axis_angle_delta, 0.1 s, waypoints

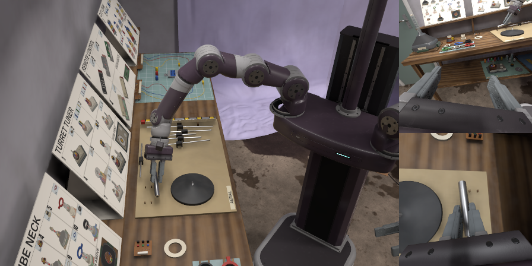R 501 -464 73, 48 25 -84, 74 -64 23, 17. L 314 292 114, 67 -71 -22, -73 -59 -35, 94. Base. Camera 1255 293 1075, -64 -48 -60, -60 80 1

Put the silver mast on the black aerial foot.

right position: -3.3 3.2 2.9; rotation: -0.80 0.22 0.56 21.7; gripper: 0.0
left position: 0.0 0.1 0.0
base: 0.0 0.1 0.0
